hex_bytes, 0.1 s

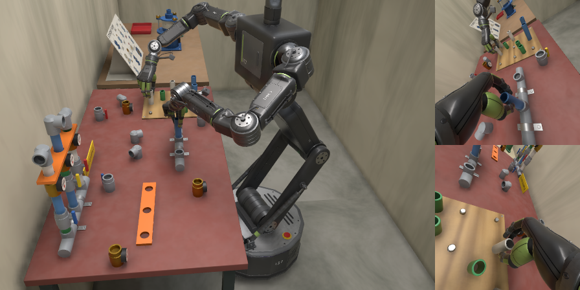R -314 854 1675, 0 100 -1, -33 -1 -94, 33, tips 15 23 124, 24 71 125, 6 71 125, -10 40 66, -21 39 59. L -143 799 1310, 1 100 5, 42 5 -91, 18, tips 15 -32 124, 23 -64 125, 6 -65 125, -10 -43 55, -22 -42 51. Base. Camera 1702, 1 57 82, 100 -2 0

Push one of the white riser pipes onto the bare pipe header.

8047FB7F9800800800AC08028297FC8007F2800800800800800800800800800800800800800800800800F7D7F38658348067D08158037CE81A800800800800800800800800800
